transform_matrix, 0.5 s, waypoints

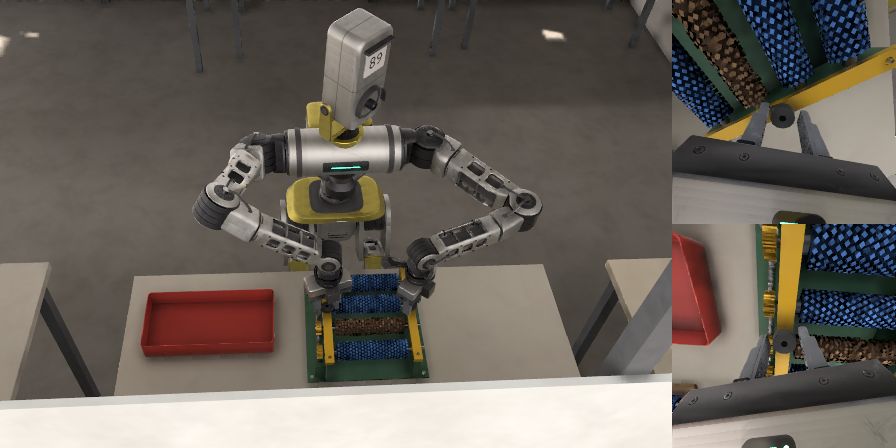R 364 -66 920, 0 0 -100, -26 97 0, 39. L 373 156 920, 0 0 -100, -74 67 0, 39. Base. Camera 1327 -186 2346, -65 9 -75, 10 99 3
right matrix: -0.965 -0.261 0.000 0.364 -0.261 0.965 -0.002 -0.066 0.000 -0.002 -1.000 0.920; gripper: 0.039
left matrix: -0.672 -0.740 -0.002 0.373 -0.740 0.672 0.000 0.156 0.001 0.002 -1.000 0.920; gripper: 0.039
base: 0.000 0.000 0.000

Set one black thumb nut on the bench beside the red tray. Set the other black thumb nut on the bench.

right matrix: -0.656 0.755 -0.002 0.364 0.755 0.656 0.000 -0.066 0.001 -0.002 -1.000 0.919
left matrix: -0.958 0.287 -0.002 0.373 0.287 0.958 0.004 0.156 0.003 0.003 -1.000 0.919
